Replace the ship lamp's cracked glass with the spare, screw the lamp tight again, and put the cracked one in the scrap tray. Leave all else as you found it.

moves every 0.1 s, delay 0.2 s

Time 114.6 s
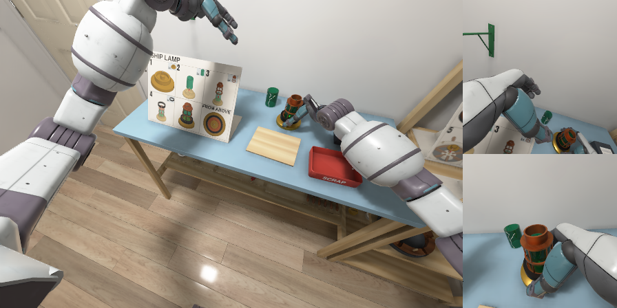C552 R568634410450580534548494587096t522500653i534616655m509616654e625600260 L497551413577564502503500400095t521500653i529385655m506385655e388588325

R503499504500476501500
R502499504501475501500
R501499504501475501500
R500499504500475500500
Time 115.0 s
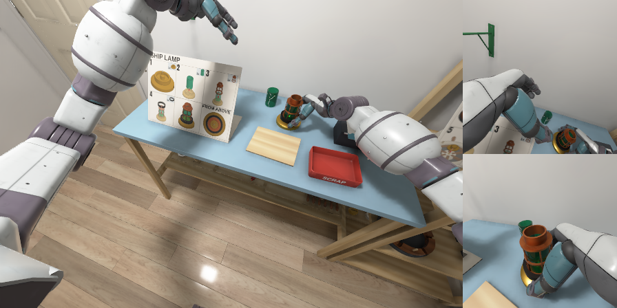C552 R568634410441579514517495598095t522500653i534616655m509616654e627591265 L497551413577564502503500400095t521500653i529385655m506385655e388588325

R500499505500474500500e466499534
R500500505500473500500e458493542
R499501505500472500500
R499500504500475500500
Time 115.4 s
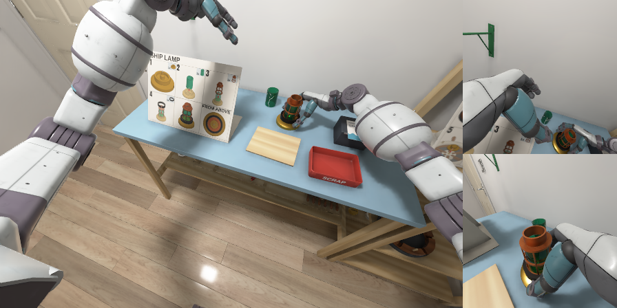C552 R568634411439579496486494599095t522500653i534616655m509616654e617591276 L497551413577564502503500400095t521500653i529385655m506385655e388588325

R499500503500480499500
R500500501500488499500
hold
hold
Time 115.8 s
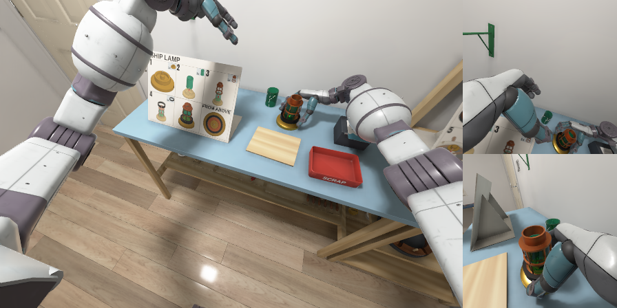C552 R568634411443578473450493586095t522500653i534616655m509616654e598582295 L497551413577564502503500400095t521500653i529385655m506385655e389588324

hold
hold
hold
Rt500503500i500499500m500498500
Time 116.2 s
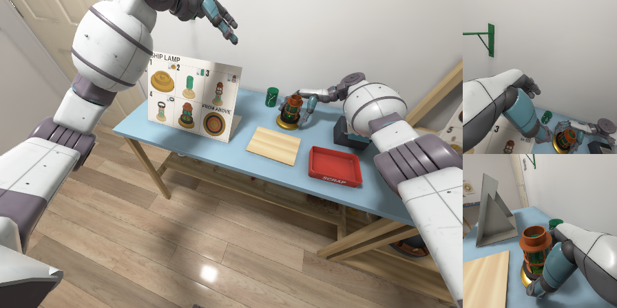C552 R568634411445578471446493584095t522500653i534616655m509616654e594579298 L497551413577564502503500400095t521500653i529385655m506385655e388588325

Rt500506500i500495500m500495500
R501500500t500506500i500492500m500492500
R501501500500501500500t500506500i500495500m500495500
R501501500500502500500t499506500i500499500m501500500
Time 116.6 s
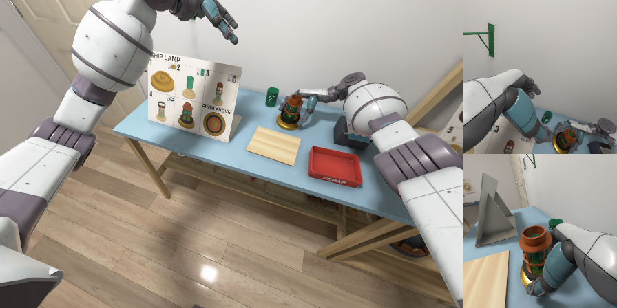C552 R568634411445579471446494584091t522503653i534614655m509614654e595579298 L497551413577564502503500400095t521500653i529385655m506385655e389588325

R501501499500504500500t500507500i500497500m500497500
R501502498500510500500t500521500i499489500m500489499
R501502498500517500500t502534497i498482500m499482498
R502503496500524500500t502537496i498481500m499482498
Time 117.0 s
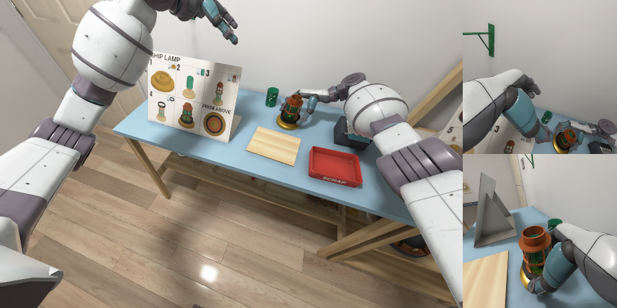C552 R569634411445579472447494585084t522507653i534611655m509611654e597581296 L497551413577564502503500400095t521500653i529385655m506385655e389588325

R501504495500529500500i498481499m499482497e548525448
R501504495500532500500t501534496i498483499m500483498
R500504495499530500500t501532496m500484498
R499505495499528501500t501531497i498485500m500485498e525509467
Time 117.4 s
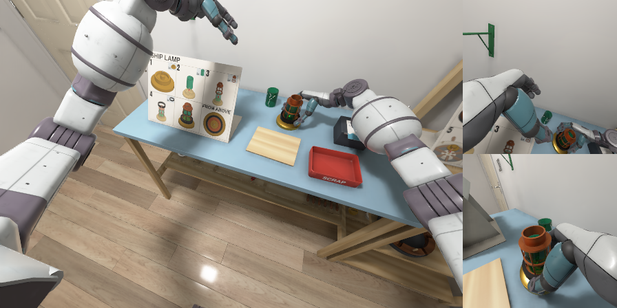C552 R569634411440579490475494597080t522508653i534609655m509609654e613592279 L497551413577564502503500400095t521500653i529385655m506385655e388589325

R499505496499526500500t501528497m499486498e515513473
R498505496500526500500t501527498i498486500e509514478
R498504496499526500500t501526498m499487499e503515483
R498504496499526500500t501525498i498486500
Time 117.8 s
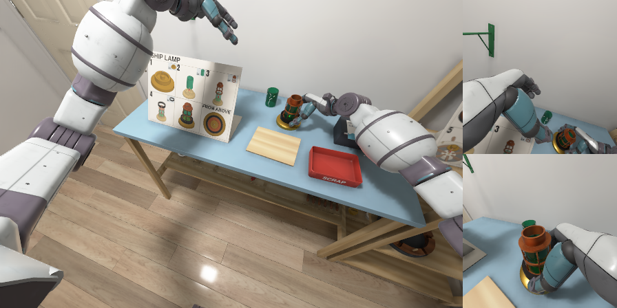C552 R569634411439579511511494599080t522509653i534609655m509609654e625596265 L497551413577564502503500400095t521500653i529385655m506385655e389589325

R497504497499527500500
R497504497499530500500
R497504498499534500500m500487498
R497504498499539499500e460532510
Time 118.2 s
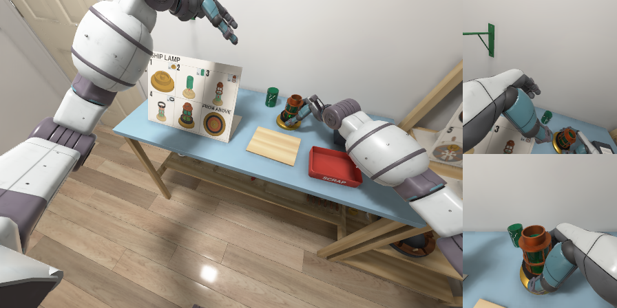C552 R569634410449578535549493587080t522509653i534609655m509610655e624603259 L497551413577564502503500400095t521500653i529385655m506385655e389588325

R496504498498543499500e451528520
R496504499499545500500e444522528
R496504500499544500500e439516534
R497503501499539500500t500527498e442507535
